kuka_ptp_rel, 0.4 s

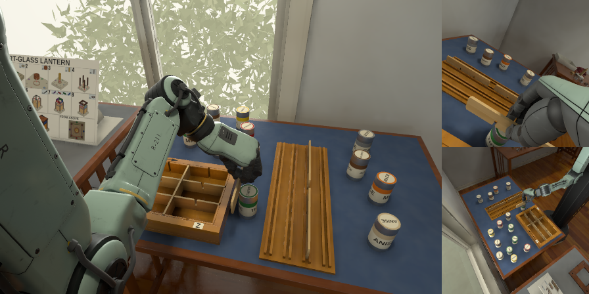R joints -15 -5 108 -41 -96 89, 488 -34 146, 14 -3 -99, 19 -98 5, 0, tips 20 46 149, 31 66 150, 9 66 150, -14 52 67. Torso joints 819. Base. Camera 18 -219 622, 71 36 -61, 43 -90 -3

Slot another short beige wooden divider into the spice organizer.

PTP_REL {A1 -14.33, A2 2.93, A3 -5.69, A4 -1.70, A5 -7.30, A6 12.43}
GRIP(0.0)
